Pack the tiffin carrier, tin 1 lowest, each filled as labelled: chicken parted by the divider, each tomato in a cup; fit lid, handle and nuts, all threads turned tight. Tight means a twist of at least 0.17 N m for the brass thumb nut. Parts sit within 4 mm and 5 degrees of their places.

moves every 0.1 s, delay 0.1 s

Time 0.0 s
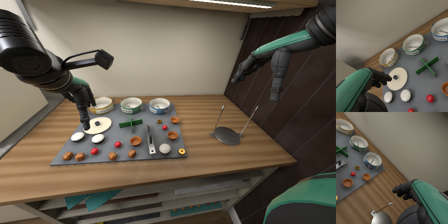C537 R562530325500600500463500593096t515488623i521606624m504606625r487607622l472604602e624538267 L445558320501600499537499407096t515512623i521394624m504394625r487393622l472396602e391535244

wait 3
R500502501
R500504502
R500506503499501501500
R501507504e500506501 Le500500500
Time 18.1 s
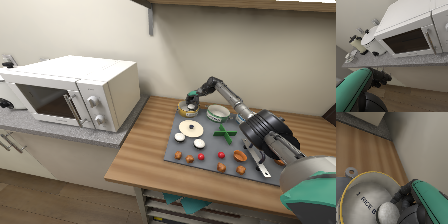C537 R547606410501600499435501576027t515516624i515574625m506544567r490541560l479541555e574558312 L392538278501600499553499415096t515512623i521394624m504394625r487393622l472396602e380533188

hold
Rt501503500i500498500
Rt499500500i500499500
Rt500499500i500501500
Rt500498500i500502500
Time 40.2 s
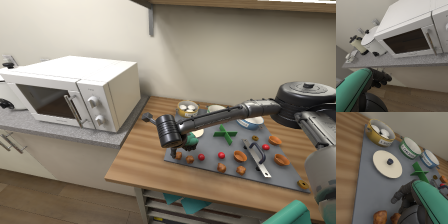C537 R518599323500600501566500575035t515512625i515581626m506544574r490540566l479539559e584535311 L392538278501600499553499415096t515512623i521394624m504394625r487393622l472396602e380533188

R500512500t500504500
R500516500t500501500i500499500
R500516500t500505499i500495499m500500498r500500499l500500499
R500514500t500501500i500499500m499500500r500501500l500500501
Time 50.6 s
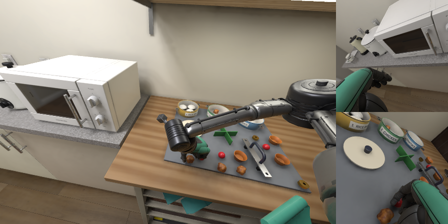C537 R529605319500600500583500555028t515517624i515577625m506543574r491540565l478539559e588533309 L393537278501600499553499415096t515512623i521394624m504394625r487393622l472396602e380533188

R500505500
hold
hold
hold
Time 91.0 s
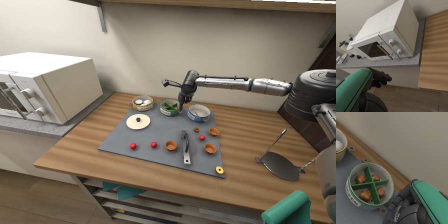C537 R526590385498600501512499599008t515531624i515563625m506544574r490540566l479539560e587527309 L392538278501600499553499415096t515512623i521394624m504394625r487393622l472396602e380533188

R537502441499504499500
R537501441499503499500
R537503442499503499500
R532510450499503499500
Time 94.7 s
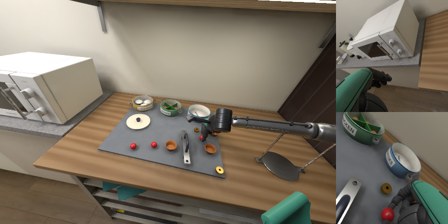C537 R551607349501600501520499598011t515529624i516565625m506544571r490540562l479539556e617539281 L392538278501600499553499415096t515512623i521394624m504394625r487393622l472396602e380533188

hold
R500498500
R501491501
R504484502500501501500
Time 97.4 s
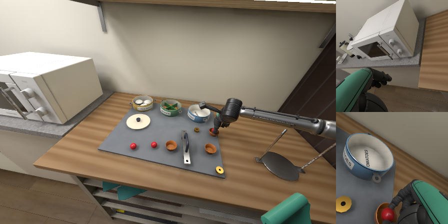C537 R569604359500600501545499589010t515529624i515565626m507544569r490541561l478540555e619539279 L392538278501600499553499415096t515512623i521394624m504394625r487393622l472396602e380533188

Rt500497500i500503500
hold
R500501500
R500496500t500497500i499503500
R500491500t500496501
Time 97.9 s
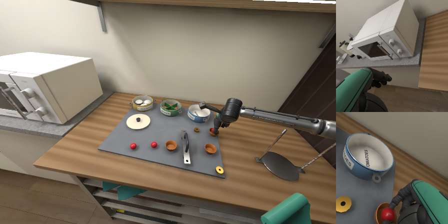C537 R569603359500600501545499589011t515529624i516565625m506544569r490540561l479540555e619539279 L392538278501600499553499415096t515512623i521394624m504394625r487393622l472396602e380533188

R500491500i499503501
Rt500500501i500501500m500500502r500500502l500500501
Rt500502500i500499500l500500502
Rm500500502
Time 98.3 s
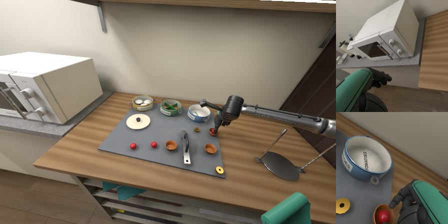C537 R569601359500600501545499589017t515525625i515569626m507544569r490540561l478540555e619539278 L392538278501600499553499415096t515512623i521394624m504394625r487393622l472396602e380533188

Rm500500502r500500502l500500502
Rm500500502r500500502
Rm500500502
Rm500500502r500500502l500500501
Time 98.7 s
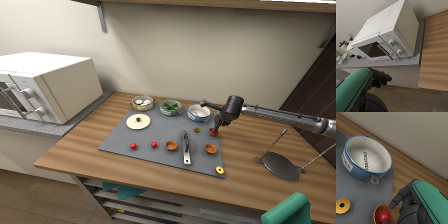C537 R569601359500600501545499589014t515527625i515568626m507544572r490540564l478540558e619539278 L392538278501600499553499415096t515512623i521394624m504394625r487393622l472396602e380533188

Rl501499502
Rt500495500i500504500
Rt500489500i500510500
Rt500484500i500515500
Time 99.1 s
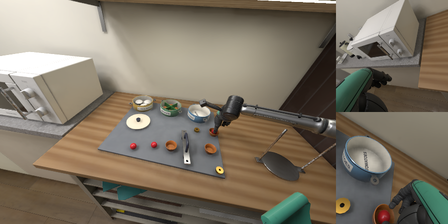C537 R569601359500600501545499589015t515526625i515568626m507544573r491540566l479539560e619539278 L392538278501600499553499415096t515512623i521394624m504394625r487393622l472396602e380533188

Rt500487500i500513500
Rm500500501
hold
hold
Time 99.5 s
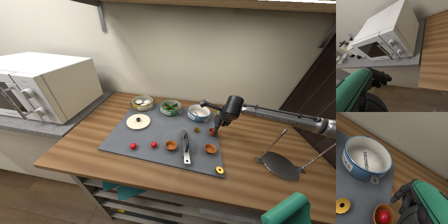C537 R569601359500600501545499589039t515510625i515584626m507544574r491540566l479539560e619539278 L392538278501600499553499415096t515512623i521394624m504394625r487393622l472396602e380533188

hold
R500503500
R499510500500500499500
R499514500
R499513500
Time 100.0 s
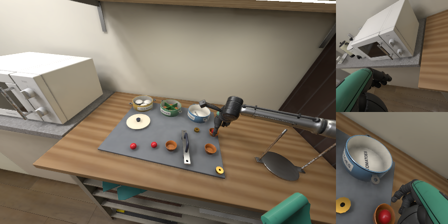C537 R569603359501600501545499589039t515510625i515584626m507544574r491540566l479539560e619539279 L392538278501600499553499415096t515512623i521394624m504394625r487393622l472396602e380533188

R500509500
hold
hold
hold
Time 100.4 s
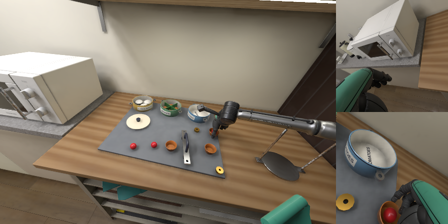C537 R568607359501600501545499589039t515510625i515584626m507544574r491540566l479539560e618539280 L392538278501600499553499415096t515512623i521394624m504394625r487393622l472396602e380533188

Rt500507500i500496500
Rt500513500i500490500
Rt500513500i500489500
Rt500501500
Rt501502499i501496499m500500499r500501499l500500499
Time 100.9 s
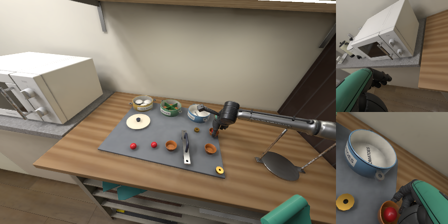C537 R568607359501600501545499589027t515519625i515578626m507544574r491540566l479539560e618539280 L392538278501600499553499415096t515512623i521394624m504394625r487393622l472396602e380533188

Rt501504499i501495499m500500497r500500497l500500497
Rt501509499i501495499
Rt500508499m500500497r500500497
Rm500500497r500500497l500500498
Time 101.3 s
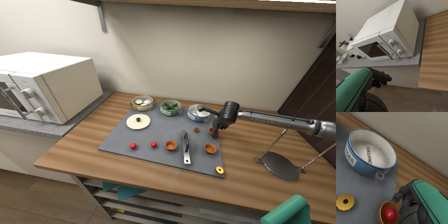C537 R568607359501600501545499589027t515518624i515576625m507544572r491540564l479539558e618539280 L392538278501600499553499415096t515512623i521394624m504394625r487393622l472396602e380533188

Ri500494499m500500497l500500498
Rm500500497r499501498l500501498
R500498500
R500489500
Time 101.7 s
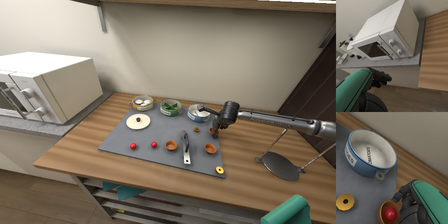C537 R568607359501600501545499589026t515519624i515577625m507544569r490540561l479539555e618539280 L392538278501600499553499415096t515512623i521394624m504394625r487393622l472396602e380533188

R500478501m500500498r500501499l500501499
R498464506501501500500
R494457515500503500500
R485467534500509500500e479482535
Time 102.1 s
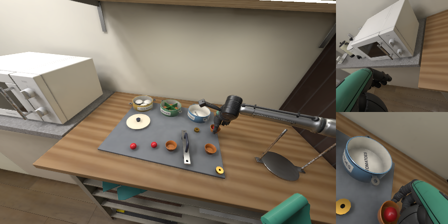C537 R568599360501600501545498589026t515519624i515577625m507544566r490541560l478541554e619538279 L392538278501600499553499415096t515512623i521394624m504394625r487393622l472396602e380533188

R478485553499514500500e461474554
R473498564500517500500
R473503565500517500500
R474503559501515500500
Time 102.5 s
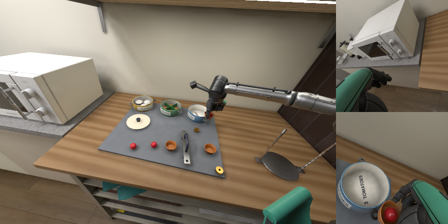C537 R560590377500600500559500581026t515519624i515577625m507544566r490541559l478541554e605530296 L392538278501600499553499415096t515512623i521394624m504394625r487393622l472396602e380533188

R478503551501513500500
R484502537501510500500e452501525
R489502525501507500500
R495501513
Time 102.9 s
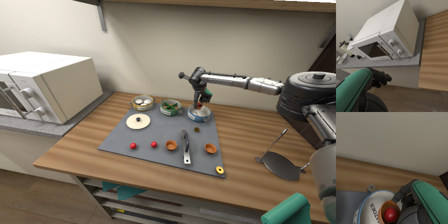C537 R551592397500600499573501569026t515519624i515577625m507544566r490541559l478541554e582529311 L393538278501600499553499415096t515512623i521394624m504394625r487393622l472396602e380533188

R498501505
hold
Rt499506499
hold
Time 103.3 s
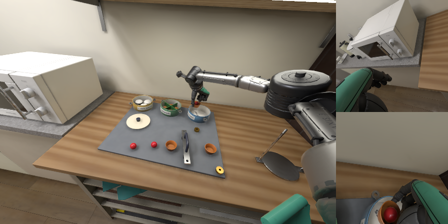C537 R549592401500600500574500567026t515519624i515577625m507544566r490541559l478541554e578529313 L393538278501600499553499415096t515512623i521394624m504394625r487393622l472396602e380533188

R500504500
R500511501
R500517501500501500500
R500520500
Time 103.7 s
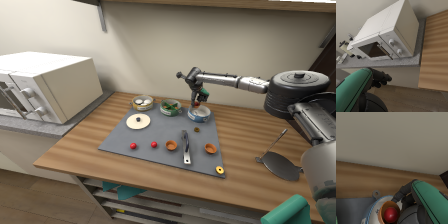C537 R550595401500600500574500567026t514519624i515577625m507544566r490541559l478541554e577531314 L393538278501600499553499415096t515512623i521394624m504394625r487393622l472396602e380533188

R500521500
R500521500500500499500
R500518500
R500513500
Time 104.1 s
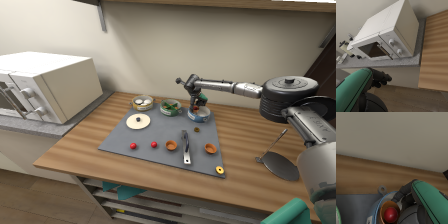C537 R550602401500600500575500566026t514519624i515577625m507544566r490541559l478541554e576534314 L393538278501600499553499415096t515512623i521394624m504394625r487393622l472396602e380533188

R500507500
R500503500
hold
hold
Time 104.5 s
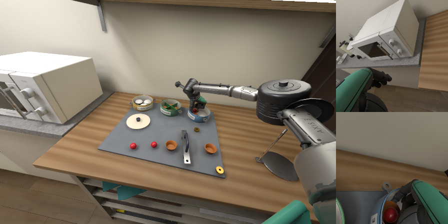C537 R550606401501600500575499566026t514519624i515577625m507544566r490541559l478541554e575536314 L393538278501600499553499415096t515512623i521394624m504394625r487393622l472396602e380533188

hold
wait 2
R499500499
hold
hold
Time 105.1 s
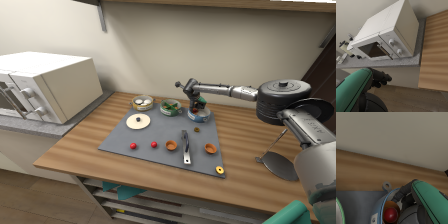C537 R549606401501600500575499566026t514519624i515577625m507544566r490541559l478541554e575536314 L393538278501600499553499415096t515512623i521394624m504394625r487393622l472396602e380533188

hold
Rt500503500i500497500
Rt501500500i500499500
Rt500499500i500501500
Rt500498500i500502500
Rt500498500i500502500
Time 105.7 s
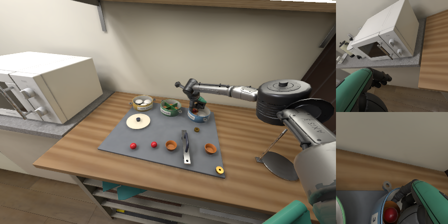C537 R549606401501600500575499566029t514517624i515578625m507544566r490541559l478541554e575536314 L393538278501600499553499415096t515512623i521394624m504394625r487393622l472396602e380533188

Rt500497500i500503500
Rt500496500i500502500m500500502r500500502l500500501
Ri500501500m500500505l500500502
hold
Rt501498500r500500502
Rt501499500l500499501
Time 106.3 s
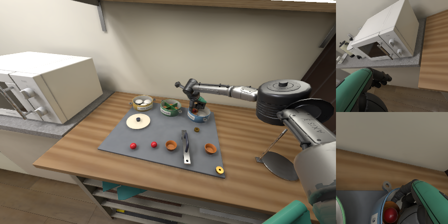C537 R549606401501600500575499566034t514514624i515581625m507544571r490541562l478541556e575536314 L393538278501600499553499415096t515512623i521394624m504394625r487393622l472396602e380533188

hold
Rr500499501
Rl501500501
hold
R500498500
R500489500
R499478498500499500500e505489498
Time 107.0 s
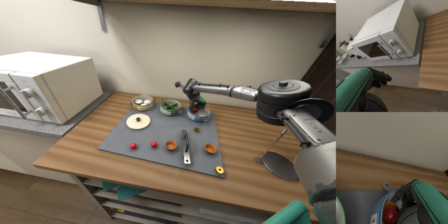C537 R549606401501600500575499566034t515513624i515581625m507544571r490540563l479540557e575536314 L393538278501600499553499415096t515512623i521394624m504394625r487393622l472396602e380533188

R492468490500496500500e511482495
R483466479499492500500m500500501l500499500e516481493
R469476464499486500500m500500502r500500502l500499501e521484490
R460490453499482500500m500500502e521490490
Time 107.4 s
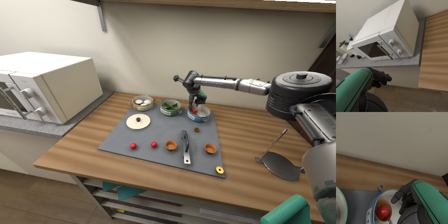C537 R543593394501600500568500574034t515513624i515581625m507544572r490540564l478539558e581529312 L392538278501600499553499415096t515512623i521394624m504394625r487393622l472396602e380533188

R454499448500480501500m500500502l500500502e518494491
R454502447500479501500r500500501e512497494
R453501447499479501500e507496496
R453501446499479500500e501497499
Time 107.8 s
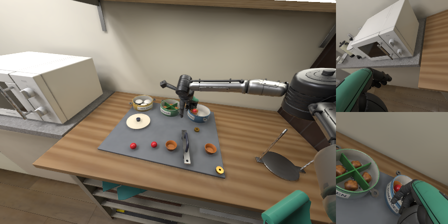C537 R524593373500600501544499590034t515513624i515581625m507544574r490540566l478539559e586526309 L393538278501600499553499415096t515512623i521394624m504394625r487393622l472396602e380533188

R453501446499479500500e497496501
R453502446499479500500e491497504
R454501447499479501500e488497505
R455502449499479501500e485496506
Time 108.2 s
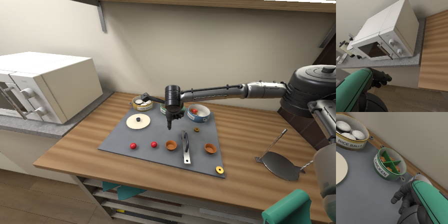C537 R508593355500600501521499598034t515513624i515581625m507544574r490540566l478539559e585525310 L393538278501600499553499415096t515512623i521394624m504394625r487393622l472396602e380532188

R458503454499480501500
R466509460499483500500
R478514474499490500500
R490517488
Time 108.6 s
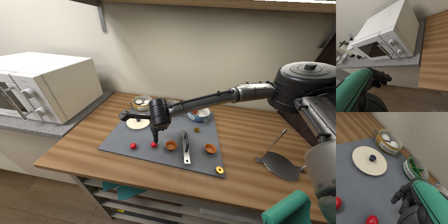C537 R492596337500600501495499600034t515513624i515581625m507544574r490540566l478539559e576526313 L392538278501600499553499415096t515512623i521394624m504394625r487393622l472396602e380533189

R497513497
R500505500500500501500
hold
hold
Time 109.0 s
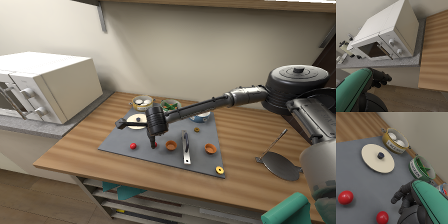C537 R491600336499600500494500600034t515513624i515581625m507544574r490540566l478539559e575527314 L392538278501600499553499415096t515512623i521394624m504394625r487393622l472396602e380533188

hold
R501508500t500505500i500495500
R501515500
R501518500t500505500i500495500e495504502
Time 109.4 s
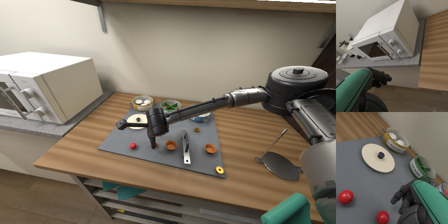C537 R491602336499600500494500600031t515515624i515578625m507544574r490540566l478539559e575528314 L392538278501600499553499415096t515512623i521394624m504394625r487393622l472396602e380533188

R500513500501500500500t500504500i500496500e495502502
R500507500t500499500i500499500
Rt500504499i501495499m500500499r500500499l501500499
Rt500501500i500498500m500500501r500500501l501500500
